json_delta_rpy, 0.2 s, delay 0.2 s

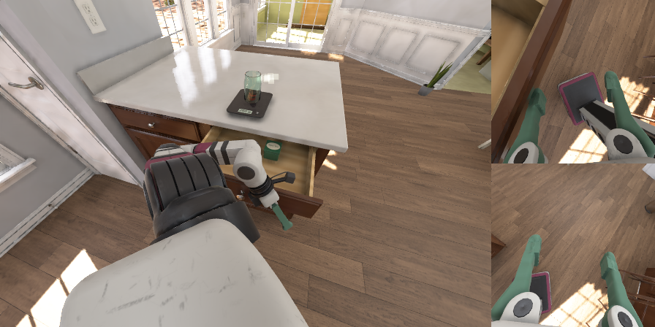R 296 -300 1188, 63 -26 -73, -34 -94 4, 100. L 271 212 835, 31 -40 -86, -12 -92 39, 99. Camera 82 67 1333, 29 57 -77, 89 -46 0

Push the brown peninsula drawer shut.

{"right": {"position": {"x": 0.0, "y": 0.1, "z": 0.0}}, "left": {"position": {"x": 33.3, "y": 32.4, "z": -7.6}, "rotation": {"roll": 5.7, "pitch": -3.2, "yaw": 0.5}, "grip": 1.00}}
